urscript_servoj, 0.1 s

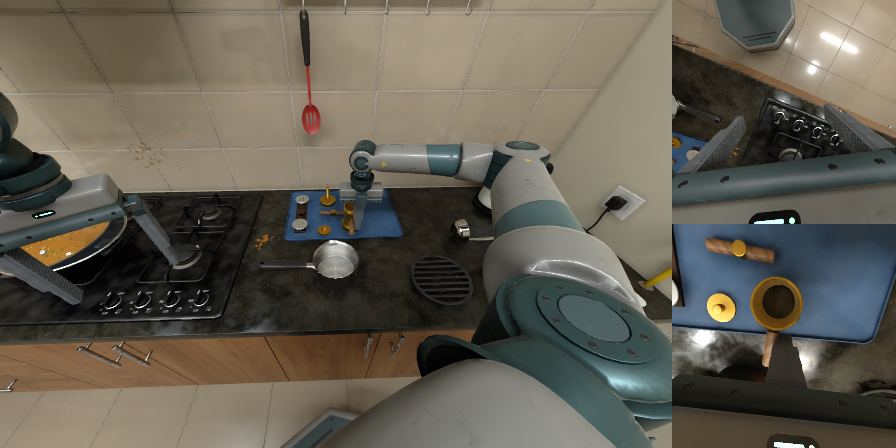R joints 81 65 -89 106 -96 84 74, 558 -422 64, 1 0 -100, -55 -84 0, 0. L joints 106 35 -86 116 -72 96 -98, 505 131 281, 0 0 -100, 0 100 0, 128. Torso joints 735. Head -33 43. Camera 124 -47 606, 61 -40 -69, -55 -84 0
servoj([1.4165, 1.1368, -1.5449, 1.8448, -1.6742, 1.4703, 1.2936]) # right
rq_move(255) # right
servoj([1.8473, 0.6118, -1.4938, 2.0196, -1.2630, 1.6818, -1.7075]) # left
rq_move(0) # left
set_torso([0.735])
set_head([-0.5805, 0.7515])

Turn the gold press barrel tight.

servoj([1.4513, 0.9968, -1.5728, 1.7448, -1.6530, 1.4750, 1.3154]) # right
rq_move(254) # right
servoj([1.8499, 0.6110, -1.4924, 2.0179, -1.2606, 1.6836, -1.7079]) # left
set_torso([0.734])
